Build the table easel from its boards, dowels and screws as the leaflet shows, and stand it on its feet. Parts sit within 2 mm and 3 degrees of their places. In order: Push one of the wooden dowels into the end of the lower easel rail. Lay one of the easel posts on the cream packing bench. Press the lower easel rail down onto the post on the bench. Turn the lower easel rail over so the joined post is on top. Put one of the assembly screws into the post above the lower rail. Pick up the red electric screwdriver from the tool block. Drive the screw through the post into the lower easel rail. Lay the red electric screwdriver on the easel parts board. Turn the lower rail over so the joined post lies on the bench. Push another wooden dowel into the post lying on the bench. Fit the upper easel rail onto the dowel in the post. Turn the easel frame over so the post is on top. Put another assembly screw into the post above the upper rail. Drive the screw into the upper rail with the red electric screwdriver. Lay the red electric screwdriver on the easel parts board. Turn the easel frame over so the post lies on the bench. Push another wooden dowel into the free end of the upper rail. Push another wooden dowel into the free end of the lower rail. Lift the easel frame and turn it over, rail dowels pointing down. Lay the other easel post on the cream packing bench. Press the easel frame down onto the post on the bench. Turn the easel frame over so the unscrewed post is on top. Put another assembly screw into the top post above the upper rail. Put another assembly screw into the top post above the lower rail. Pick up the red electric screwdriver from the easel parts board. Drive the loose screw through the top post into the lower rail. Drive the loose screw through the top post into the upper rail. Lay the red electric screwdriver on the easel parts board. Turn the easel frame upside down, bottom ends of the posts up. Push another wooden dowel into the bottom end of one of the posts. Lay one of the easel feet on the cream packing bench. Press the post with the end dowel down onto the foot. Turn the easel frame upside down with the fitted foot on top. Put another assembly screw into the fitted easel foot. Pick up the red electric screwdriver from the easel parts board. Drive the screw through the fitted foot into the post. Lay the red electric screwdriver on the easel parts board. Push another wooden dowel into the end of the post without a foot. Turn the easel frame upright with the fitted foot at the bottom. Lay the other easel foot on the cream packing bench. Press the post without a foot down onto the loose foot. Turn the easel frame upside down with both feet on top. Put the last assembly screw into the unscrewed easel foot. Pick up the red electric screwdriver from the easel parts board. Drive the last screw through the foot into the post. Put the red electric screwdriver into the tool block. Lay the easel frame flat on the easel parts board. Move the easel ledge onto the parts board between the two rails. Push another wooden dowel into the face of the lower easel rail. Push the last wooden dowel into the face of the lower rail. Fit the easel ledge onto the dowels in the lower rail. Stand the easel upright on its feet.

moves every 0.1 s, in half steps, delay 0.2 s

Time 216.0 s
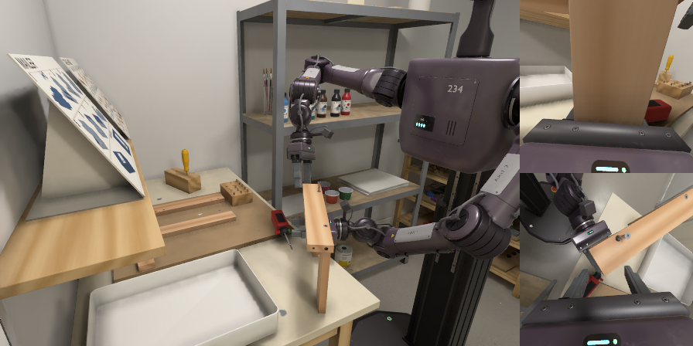C521 R536593456503591459458464417066e562512551 L528623448401501512512500599059e615584379

R489524522479450525500e533534528
R489526522478450527500e531536524
R489524522478452527500e526528520
R487522523477454530500
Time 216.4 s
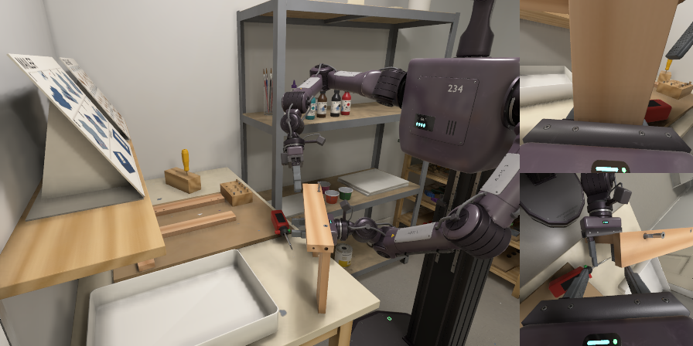C521 R533599461506584446500446416066e570520558 L528623448401501512512500599059e615584379

R487524523478456532500
R490524523479456534500
R490524523477458534500
R489522522477460537500
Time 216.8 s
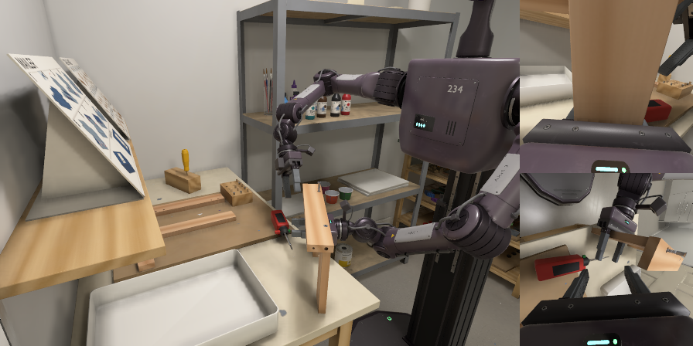C521 R529605467508575435540438433066e574523561 L528623448401501512512500599059e615584379

R487524523478460539500
R488524524478462539500
R488522524476464540500
R490522523477466542500
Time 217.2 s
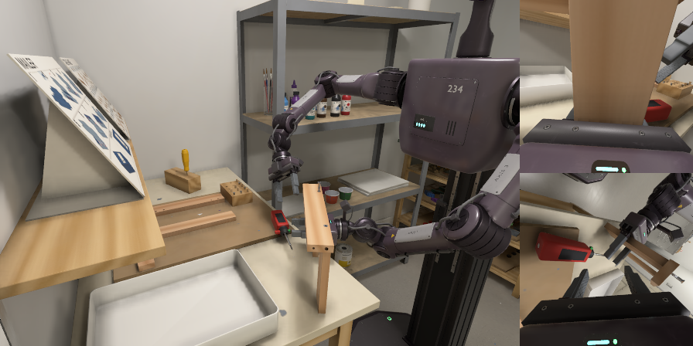C521 R526610472509565424573444461066e575524562 L528623448401501512512500599059e615584379

R489522522476466544500
R489524522476468544500e482518487
R488522524476470544500
R490520523477474542500
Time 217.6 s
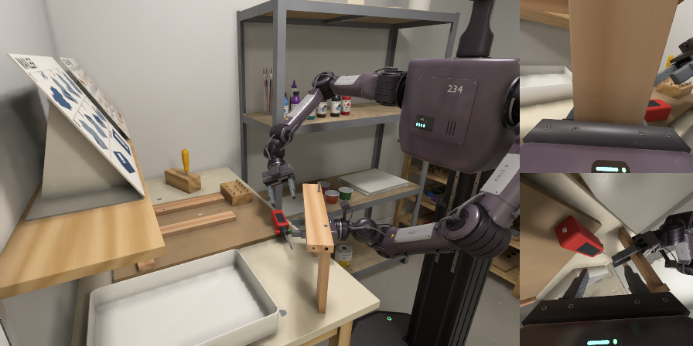C521 R523616477511553416594467492066e573527560 L528623448401501512512500599059e615585379

R491516521479476538500
R497514515484482529500
R497508508490488519500
R500504504495494512500
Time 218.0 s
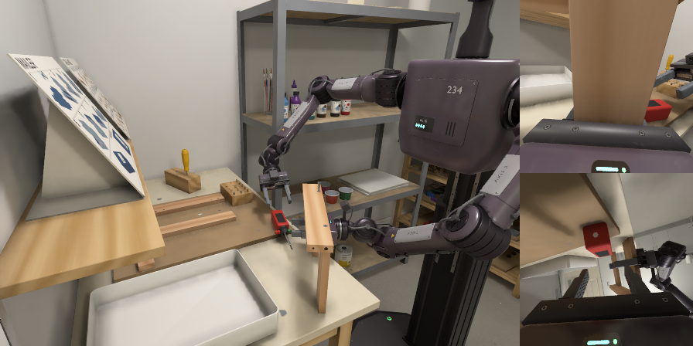C521 R520620482514542410599495513066e568530557 L528623448401502512512500599059e615585379

hold
R502498499500500500500
hold
hold
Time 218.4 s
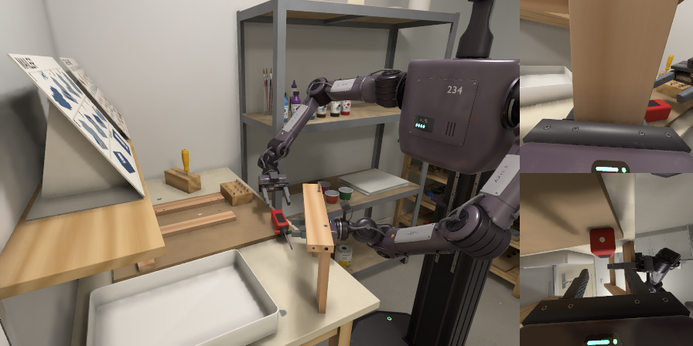C521 R520621483515540410599500516066e568531556 L528623448401501512512500599059e615585379

hold
R504504495
R503512489
R503524480
R505536475
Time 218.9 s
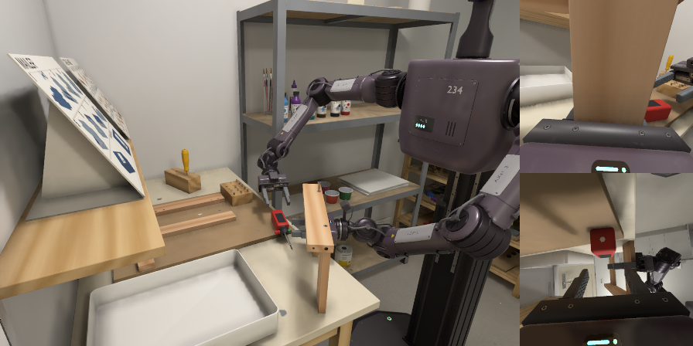C521 R520622482515540410599500516066e567532555 L528623448401501512512500599059e615585379

R507544471
R507544469
R506536472
R505528479501502502500
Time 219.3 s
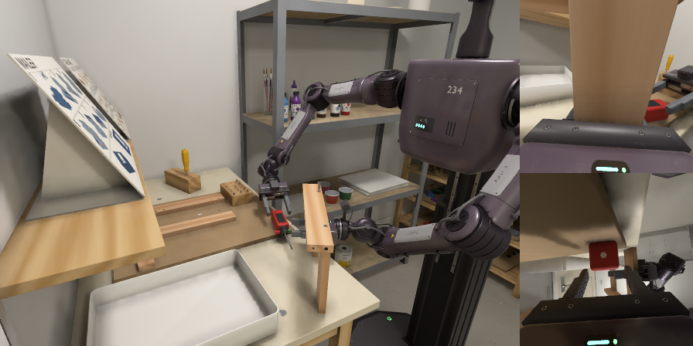C521 R521631477515540410599500516066e562538550 L528623448401502512512500599059e615585379

R504518486
R503510492
hold
hold
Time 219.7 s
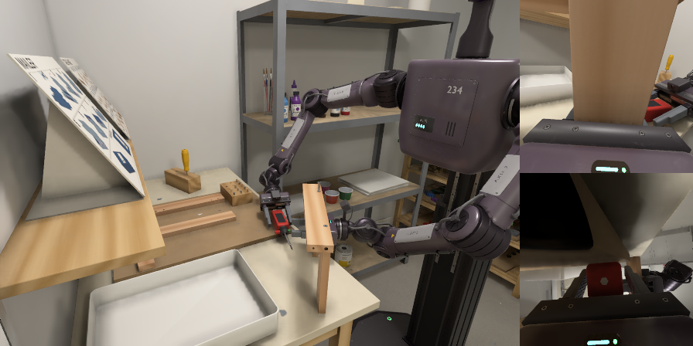C521 R521636473514541410599500515066e561542548 L528623448401501512512500599059e615585379

R503498501500500500460
R504498500500500500460
R504498498500500500460
hold
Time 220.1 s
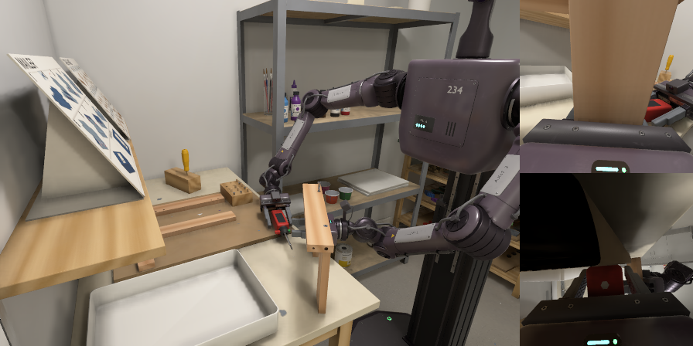C521 R521637473514540410599500515066e561542548 L528623448401501512512500599059e615585379

R502498499500500500460
R502498499502500499460
R502498499502500499490
R502498499500500500490
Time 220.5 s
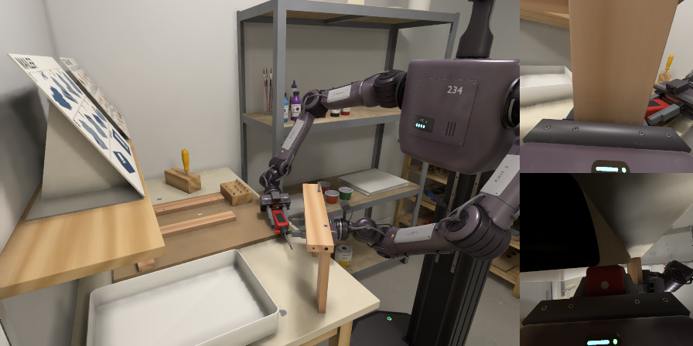C521 R521637472514541410599500515042e561542548 L528623448401501512512500599059e615585379

R502498499501500502490
hold
R502498499500500500500
hold
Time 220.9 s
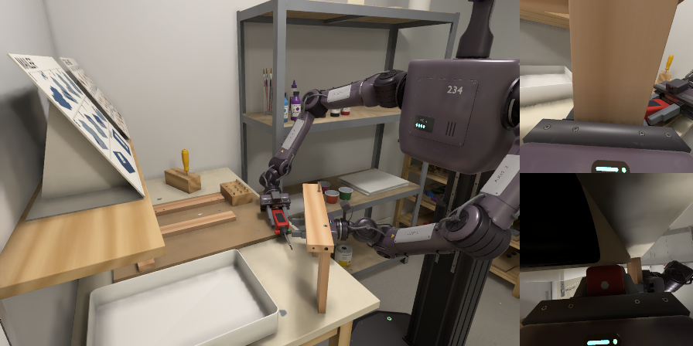C521 R521637472514541410599500516042e561541548 L528623448401501512512500599059e615585379

hold
R502492499
R502482499
R502462499
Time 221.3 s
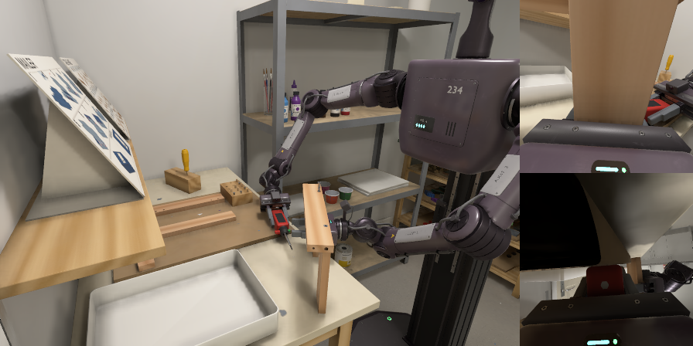C521 R521637473514541410599500516042e561541548 L528623448401501512512500599059e615585379

R502448499
R496436497503500501500
R487428493509500500500
R475424486515500499500
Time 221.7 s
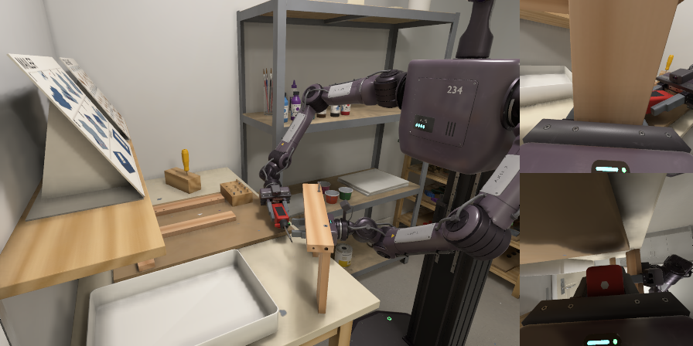C521 R521627472514542410599500515042e563534552 L528623448401501512512500599059e615585379

R463424481523502497500
R451426476530502498500
R444424475535502498500
R446422474537502497500
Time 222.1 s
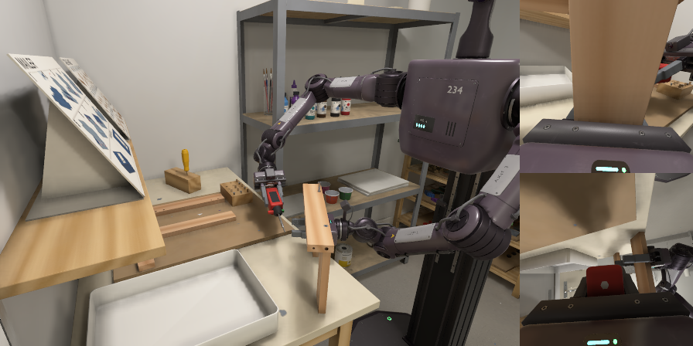C521 R513611469513557419599496514042e564525554 L528623448401501512512500599059e615585379

R455420474537502497500
R473420474538502498500
R490420472536504499500
R510422472536504499500
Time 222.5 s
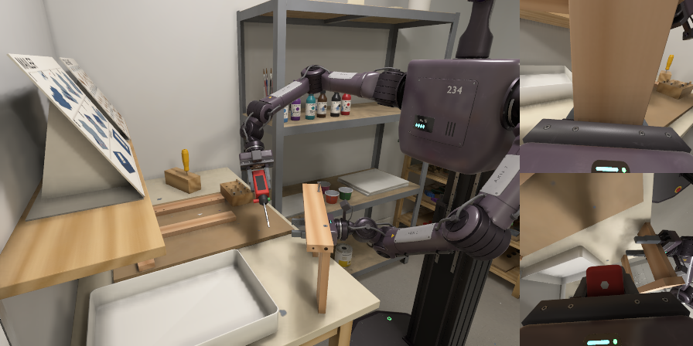C521 R503595464513577438599491510042e557516546 L528623448401502512512500599059e615585379

R529422473538504498500
R546420471538504498500
R558420472537504501500
R562420472537504501500e491428444
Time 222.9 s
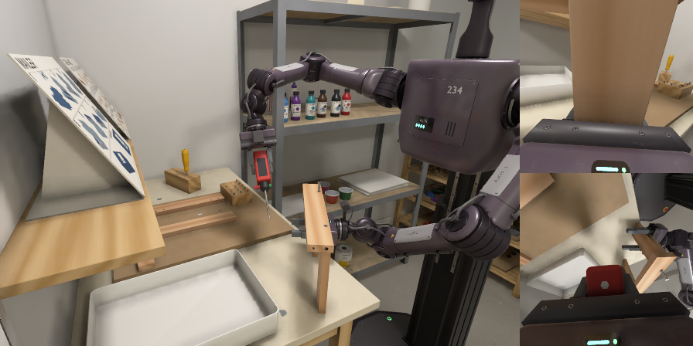C521 R508578458512591461599489504042e554504538 L528623448401501512512500599059e615585379

R564420471538506500500e499408428
R564420471537506501500e513394417
R565420473537504501500e530388407
R565418473537506501500e546388394
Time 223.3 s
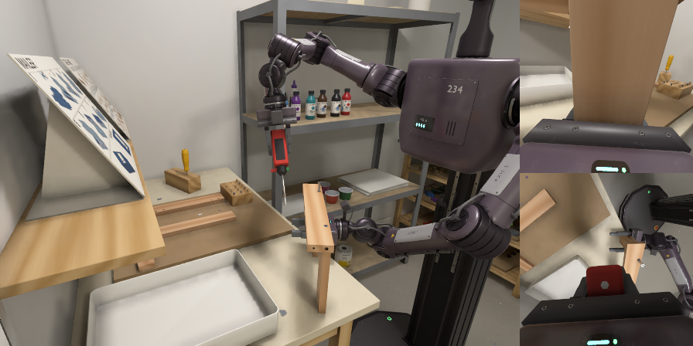C521 R522561453509599488600491497042e555485525 L528623448401501512512500599059e615584379

R565418473537506501500e565396382
R562424472537504501500e582406373
R559432474537506501500e594424365
R551452476535506502500e591450368
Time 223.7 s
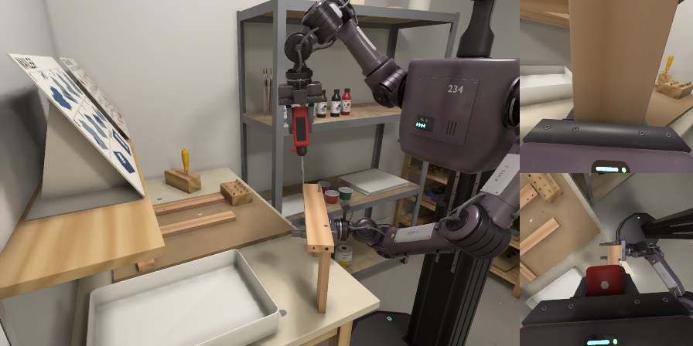C521 R535544448508599515599494492042e569462502 L528623448401501511511500599059e615584379

R543472478530504502500e579476379
R532488483523502501500e555494410
R521498489514502502500e534502444
R512504496507502501500e516502471
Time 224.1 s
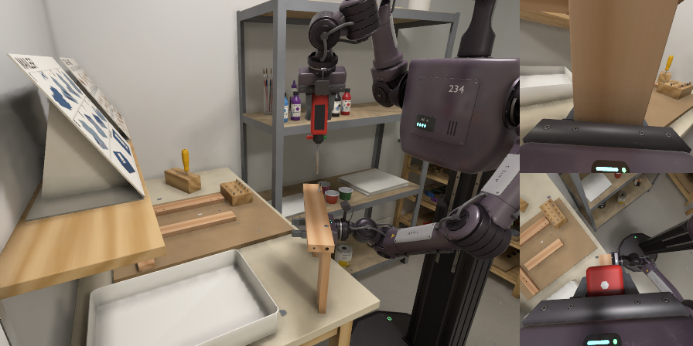C521 R544537444507593537599498487042e587455478 L528623448401501512512500599059e615584380

R505506502e505502488
Re500502496
R504500500
R504498498
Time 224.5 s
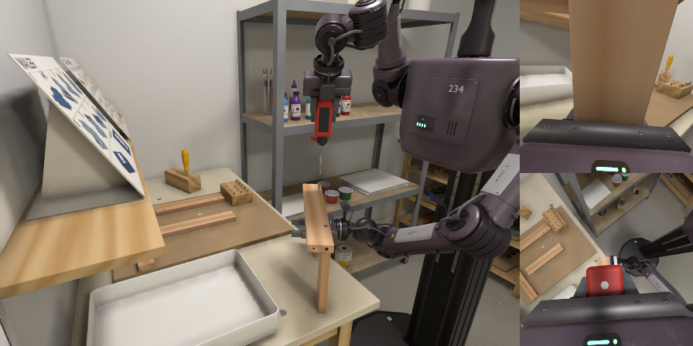C521 R545538443507591540599499486042e589455475 L528623448401501512512500599059e615584379

hold
hold
R503500501
R503504501
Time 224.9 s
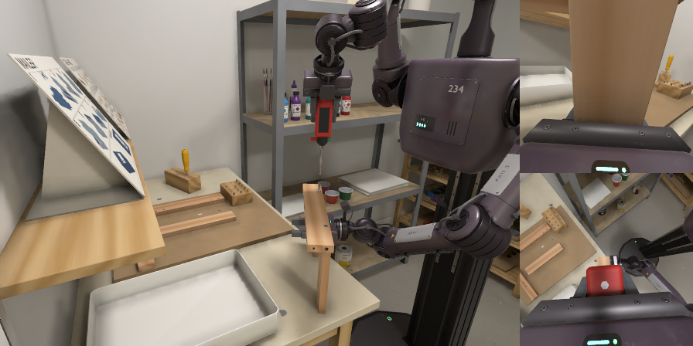C521 R545538443507591540599499486042e589455475 L528623448401501512512500599059e615584379

R504508503
R504512503
R504514503
R504514503
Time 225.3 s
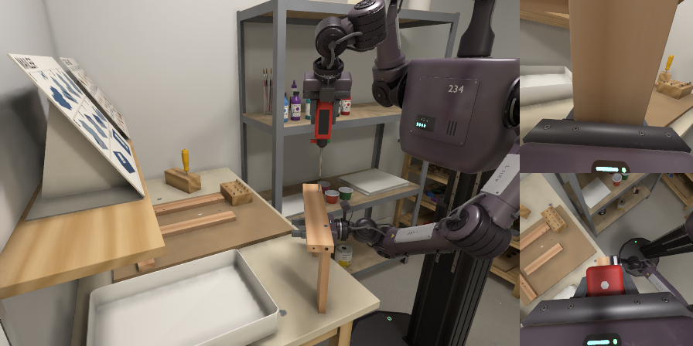C521 R546541443507591540599499486042e587455477 L528623448401501512512500599059e615584379

R503510501
R503504501
hold
hold
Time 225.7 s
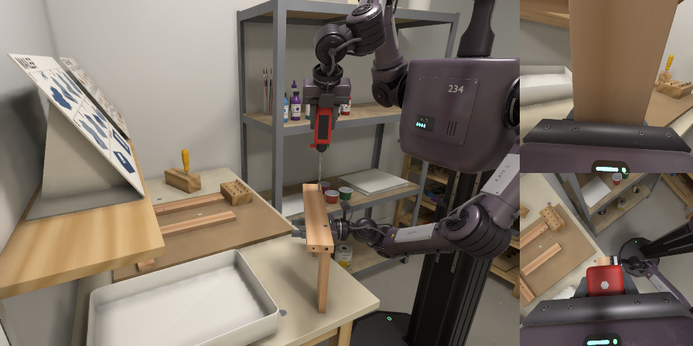C521 R545543444507591540599499486042e584456478 L528623448401501512512500599059e615584379

R504498498
hold
hold
hold
R503498501
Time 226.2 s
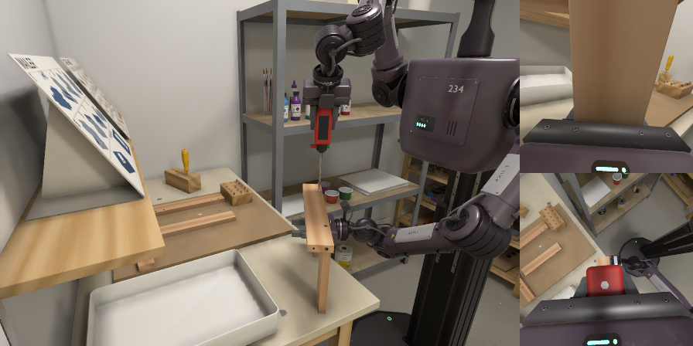C521 R546544444507591540599499486042e584456478 L528623448401501512512500599059e615584379

R503500501
R502504499
R504506498
R504506498
R504506500
R503506501
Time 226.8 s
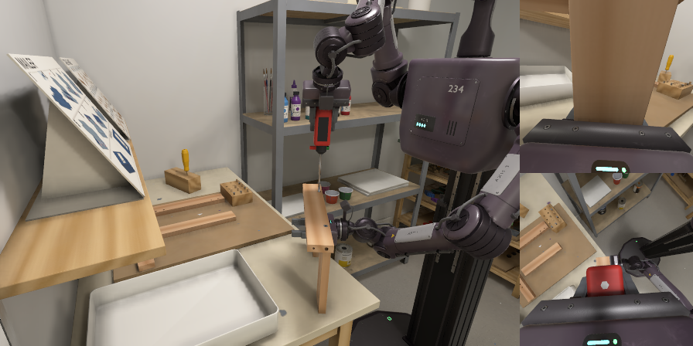C521 R545545444507591540599499486042e583457478 L528623448401501512512500599059e615584379

R503510501
hold
R500512500
L502500499500500500500
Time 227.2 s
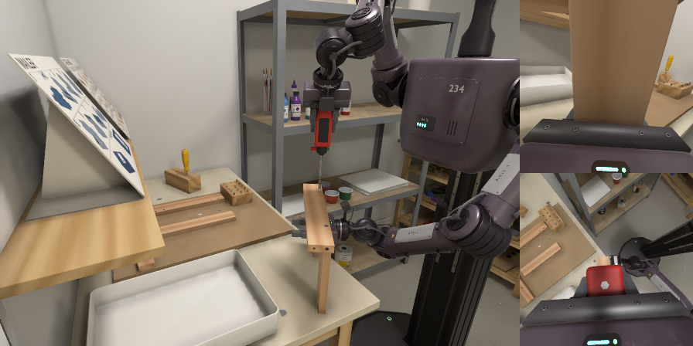C521 R546545444507591540599499486042e583457478 L528623448401501512512500599059e615584380

R501512502498500501500
R501514502
hold
hold
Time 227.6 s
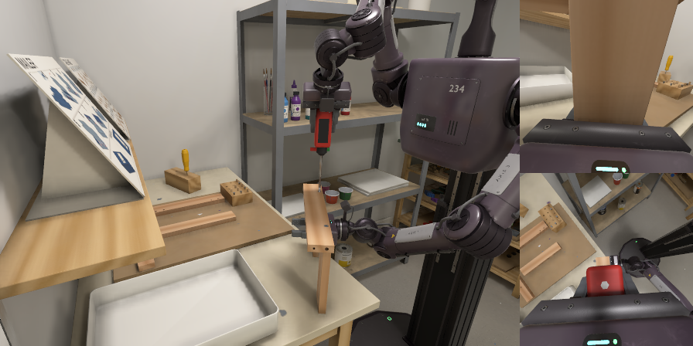C521 R546546444507591540599499487042e582457477 L528623448401501512512500599059e615584379

R500512500
hold
R502510499
R502510499
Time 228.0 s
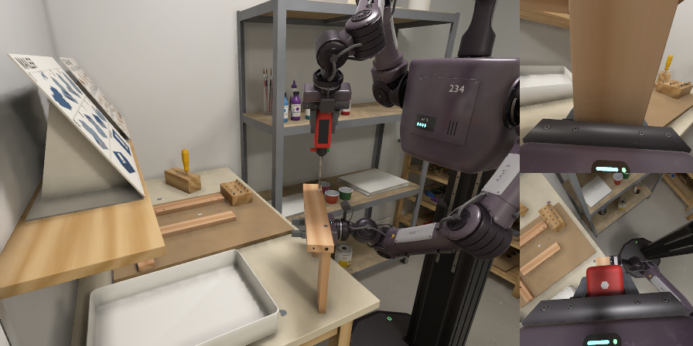C521 R546546444506591541599499487042e582457477 L528623448401501512512500599059e615584379

hold
hold
hold
hold
